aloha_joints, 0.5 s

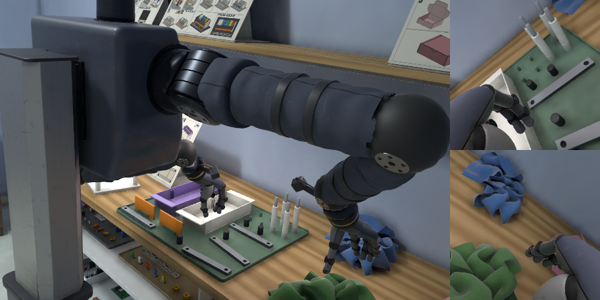R joints 54 95 -99 129 13 -42 87, 359 -403 152, 0 0 -100, 98 -19 0, 96, tips 15 -12 123, 21 106 124, 4 106 125, -13 107 122, -28 104 102. L joints 8 15 -53 116 -13 -85 50, 397 22 98, 1 0 -100, -100 8 -1, 29, tips 15 -25 124, 23 -69 125, 7 -69 125, -10 -40 66, -22 -39 59. Torso joints 830. Base. Camera -450 -694 653, 74 60 -31, 65 -76 8
[0.142, 0.263, -0.916, 2.030, -0.227, -1.478, 0.866, 0.31, 0.015, -0.025, 0.124, 0.023, -0.069, 0.125, 0.007, -0.069, 0.125, -0.010, -0.040, 0.066, -0.022, -0.039, 0.059, 0.943, 1.657, -1.720, 2.255, 0.231, -0.733, 1.524, 1.00, 0.015, -0.012, 0.123, 0.021, 0.106, 0.124, 0.004, 0.106, 0.125, -0.013, 0.107, 0.122, -0.028, 0.104, 0.102, 0.830, 0.000, 0.000, 0.000]

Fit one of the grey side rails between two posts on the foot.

[0.182, 0.102, -1.047, 1.828, -0.275, -1.403, 0.866, 0.30, 0.015, -0.025, 0.124, 0.023, -0.069, 0.125, 0.006, -0.069, 0.125, -0.010, -0.040, 0.066, -0.021, -0.039, 0.059, 0.944, 1.657, -1.720, 2.257, 0.231, -0.735, 1.524, 1.00, 0.015, -0.012, 0.123, 0.021, 0.106, 0.124, 0.004, 0.106, 0.125, -0.013, 0.107, 0.122, -0.028, 0.104, 0.102, 0.829, 0.000, 0.000, 0.000]
